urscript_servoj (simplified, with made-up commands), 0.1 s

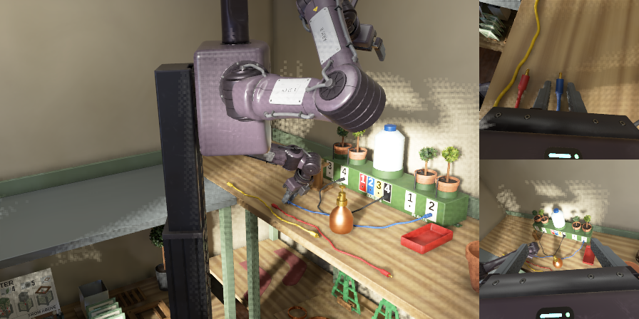R joints 96 59 -40 139 -68 15 -44, 363 -25 622, 43 75 -50, 83 -55 -11, 110. L joints -26 24 6 99 -7 -96 -44, 235 451 20, -36 43 -83, 77 63 -1, 28. Torso joints 825. Base. Camera 49 -1255 758, 0 95 -32, 100 -1 -4
right: servoj([1.6775, 1.0223, -0.6961, 2.4282, -1.1834, 0.2604, -0.7676])
right: rq_move(0)
left: servoj([-0.4559, 0.4256, 0.1017, 1.7254, -0.1175, -1.6836, -0.7604])
left: rq_move(191)
set_torso([0.825])
set_base([0.000, 0.000, 0.0000])

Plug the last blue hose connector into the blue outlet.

left: servoj([-0.4566, 0.4272, 0.1008, 1.7164, -0.1175, -1.6732, -0.7590])
